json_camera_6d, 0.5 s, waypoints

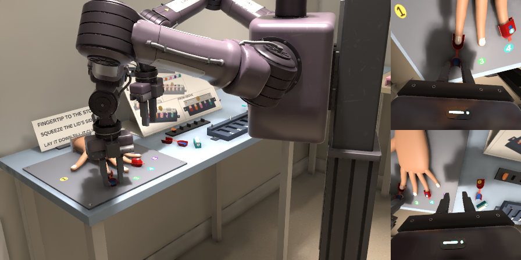R -138 -30 1214, 3 94 35, 46 -32 83, 31. L -210 126 1032, 2 94 34, 91 -16 38, 27. Base. Camera 493, -3 -94 -34
{"right": {"position": [-0.138, -0.030, 1.214], "rotation": [-0.887, -0.137, 0.441, 0.461, -0.320, 0.828], "gripper": 0.031}, "left": {"position": [-0.210, 0.126, 1.032], "rotation": [-0.409, -0.306, 0.860, 0.912, -0.161, 0.376], "gripper": 0.027}, "base": [0.000, 0.000, 0.000]}

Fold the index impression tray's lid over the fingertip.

{"right": {"position": [-0.138, -0.030, 1.214], "rotation": [-0.887, -0.137, 0.442, 0.461, -0.320, 0.827], "gripper": 0.031}, "left": {"position": [-0.210, 0.126, 1.032], "rotation": [-0.408, -0.304, 0.861, 0.912, -0.164, 0.375], "gripper": 0.019}, "base": [0.000, 0.000, 0.000]}
